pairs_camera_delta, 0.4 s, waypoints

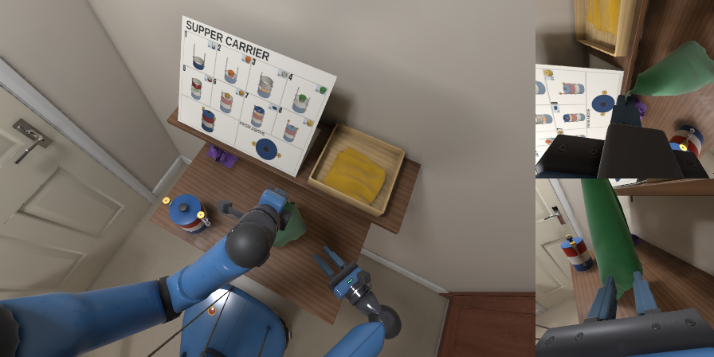R 163 228 779, -58 -58 58, 80 -55 25, 28. L 28 41 642, 27 -32 91, -36 84 40, 2. Base. Camera 1037, 2 -40 -92

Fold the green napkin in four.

R: position x=+0 y=+0 z=+0 | L: position x=+2 y=-1 z=+0 rotation rx=+0.2 ry=+5.8 rz=+8.2 grip=+1 | base forward=+0 left=+0 turn_left=+0.0
